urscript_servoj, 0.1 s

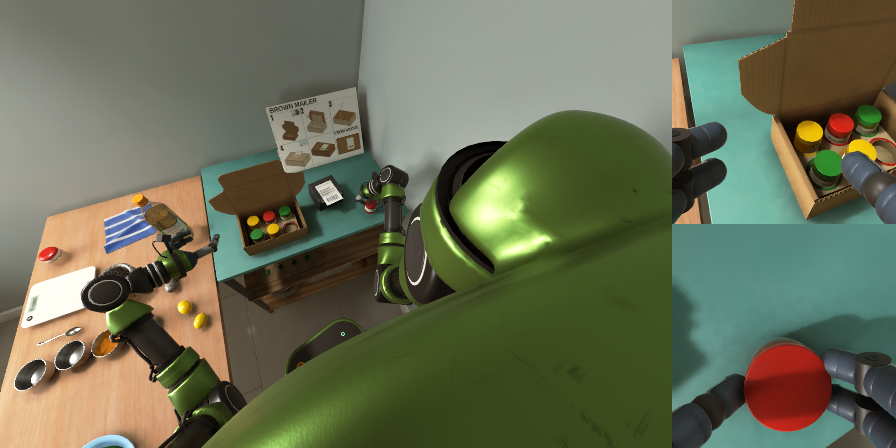R joints 41 5 98 34 -89 90, 462 -492 852, 11 -23 -97, -67 -73 10, 39, tips 0 -28 145, 12 29 146, -12 28 146. L joints 9 3 115 71 -102 46, 564 107 1052, 68 -53 -50, -62 -79 0, 66, tips 0 42 145, 12 -41 146, -12 -41 146. Torso joints 665. Base. Camera 88 -40 1654, 41 -29 -87, -58 -81 0
servoj([0.7170, 0.0813, 1.7143, 0.5915, -1.5566, 1.5657]) # right
rq_move(176) # right
set_thumb([0.000, -0.028, 0.145]) # right
set_index([0.012, 0.029, 0.146]) # right
set_middle([-0.012, 0.028, 0.146]) # right
servoj([0.1642, 0.0589, 2.0076, 1.2320, -1.7780, 0.8106]) # left
rq_move(122) # left
set_thumb([0.000, 0.042, 0.145]) # left
set_index([0.012, -0.041, 0.146]) # left
set_middle([-0.012, -0.041, 0.146]) # left
set_torso([0.665])
set_base([0.000, 0.000, 0.0000])

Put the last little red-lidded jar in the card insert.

servoj([0.7122, 0.0881, 1.7791, 0.5914, -1.6121, 1.6086]) # right
rq_move(206) # right
set_thumb([0.000, -0.016, 0.142]) # right
set_index([0.012, 0.019, 0.144]) # right
set_middle([-0.012, 0.019, 0.144]) # right
rq_move(121) # left
set_thumb([0.000, 0.041, 0.145]) # left
